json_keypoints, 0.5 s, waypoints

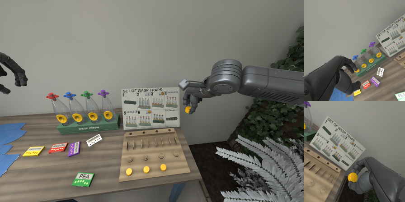R 449 -165 332, -1 0 -100, 99 11 -1, 25, tips 15 27 125, 23 66 125, 6 67 125, -10 43 57, -22 41 52. L 380 439 483, 0 0 -100, -100 -9 0, 32, tips 15 -23 124, 24 -70 125, 6 -71 125, -10 -40 66, -22 -39 60. Base. Head 0 36. Camera 81 1 644, 81 0 -59, 0 -100 0
{"right": {"points": [449.6, -165.5, 451.7, 426.8, -167.6, 331.9, 471.1, -162.8, 331.6], "thumb": [14.8, 26.7, 124.5], "index": [23.2, 65.8, 125.1], "middle": [5.9, 66.7, 125.3], "ring": [-10.4, 42.6, 57.4], "little": [-21.6, 40.9, 52.4]}, "left": {"points": [380.1, 439.7, 603.2, 353.8, 437.1, 483.2, 405.9, 441.8, 483.1], "thumb": [14.6, -23.3, 123.9], "index": [23.5, -70.4, 124.9], "middle": [5.9, -71.0, 125.1], "ring": [-9.7, -40.0, 66.0], "little": [-21.5, -38.8, 59.6]}, "base": [0.0, 0.0, 0.000], "head": [0.002, 0.627]}

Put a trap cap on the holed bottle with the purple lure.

{"right": {"points": [566.4, -184.4, 481.2, 553.4, -191.5, 361.2, 579.3, -177.1, 361.2], "thumb": [13.7, 36.2, 121.5], "index": [23.2, 62.8, 124.2], "middle": [5.9, 61.3, 123.3], "ring": [-10.4, 42.6, 56.4], "little": [-21.4, 41.4, 51.9]}, "left": {"points": [380.9, 439.6, 603.1, 354.3, 437.0, 483.2, 407.0, 441.8, 483.1], "thumb": [14.8, -23.6, 124.0], "index": [23.5, -70.1, 124.9], "middle": [5.9, -71.7, 125.9], "ring": [-9.8, -40.3, 65.4], "little": [-21.3, -38.8, 59.6]}, "head": [0.004, 0.629]}
